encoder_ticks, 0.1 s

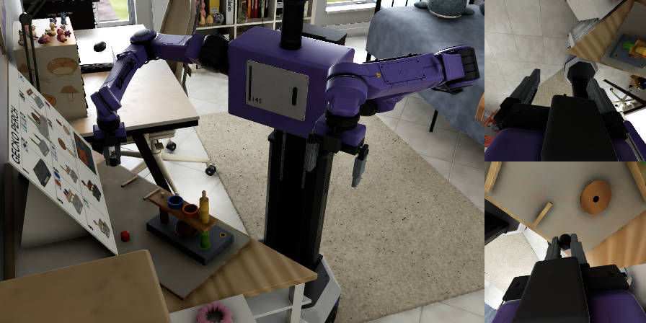R joints 134 100 36 119 -72 -99 8, 410 -432 77, 1 0 -100, 72 -70 1, 23. L joints 158 52 39 100 -15 -116 69, 491 309 367, -3 0 -100, -1 -100 0, 94. Torso joints 756. Base. Camera 1389 581 1006, -72 -40 -56, -51 86 3
3574,3183,2455,3403,1233,918,2140,23,3844,2641,2497,3184,1874,733,2836,94,756,0,0,2048

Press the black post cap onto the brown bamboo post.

3627,3105,2488,3434,1360,828,2238,0,3843,2641,2497,3184,1874,734,2835,94,756,0,0,2048
